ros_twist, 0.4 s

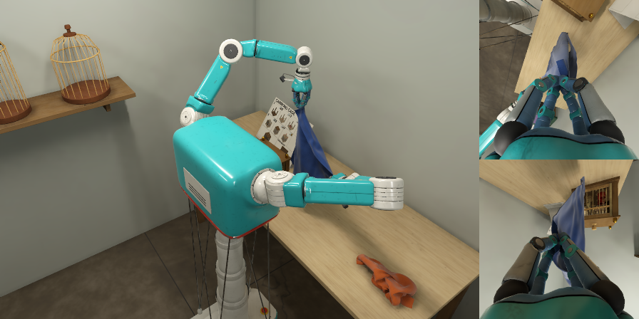R 429 -179 346, 37 70 -61, -44 71 55, 0, tips 0 -8 125, 8 0 128, 0 4 124, -10 0 125. L 438 64 612, -1 -1 -100, 32 95 -1, 0, tips 0 6 124, 5 0 124, 0 -4 127, -9 0 125. Base. Camera -576 -938 1353, 46 67 -59, 81 -58 -2

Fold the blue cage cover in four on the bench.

right_twist: {linear: {x: 0.010, y: -0.040, z: 0.043}, angular: {x: -0.22, y: 0.10, z: 0.13}}
right_gripper: {position: 0.000}
right_thumb: {thumb_x: 0.000, thumb_y: 0.000, thumb_z: 0.000}
right_index: {index_x: 0.000, index_y: 0.000, index_z: 0.000}
right_middle: {middle_x: 0.000, middle_y: 0.000, middle_z: 0.000}
right_ring: {ring_x: 0.000, ring_y: 0.000, ring_z: 0.000}
left_twist: {linear: {x: 0.012, y: 0.018, z: -0.024}, angular: {x: 0.00, y: 0.00, z: 0.00}}
left_gripper: {position: 0.000}
left_thumb: {thumb_x: 0.000, thumb_y: 0.000, thumb_z: 0.000}
left_index: {index_x: 0.000, index_y: 0.000, index_z: 0.000}
left_middle: {middle_x: 0.000, middle_y: 0.000, middle_z: 0.000}
left_ring: {ring_x: 0.000, ring_y: 0.000, ring_z: 0.000}
cmd_vel: {linear: {x: 0.000, y: 0.000}, angular: {z: 0.000}}
